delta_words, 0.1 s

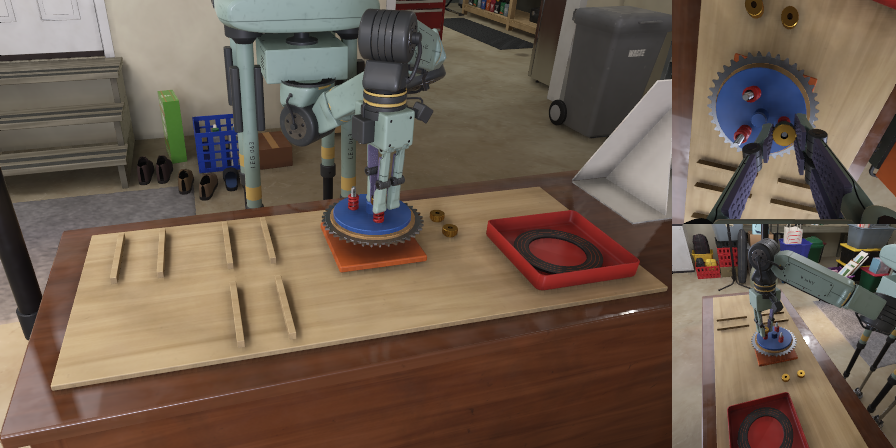R 73 397 783, 0 100 0, 50 0 -87, 25. Base. Camera 520, 0 50 87, 100 -1 0

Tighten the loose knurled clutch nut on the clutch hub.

R right 0 cw 29 close 8 B500500500
